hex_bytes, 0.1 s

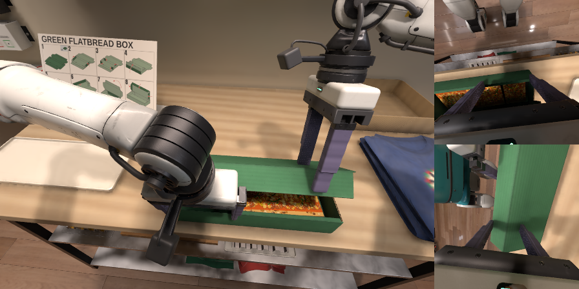R 180 296 225, -3 95 -31, 8 31 95, 75. L -33 384 188, 2 97 23, -100 0 8, 128. Base. Head 5 45. Camera 456, 0 71 71, 100 0 0

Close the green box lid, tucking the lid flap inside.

80481585A73C7F1801692800800800800800800000800800800800800
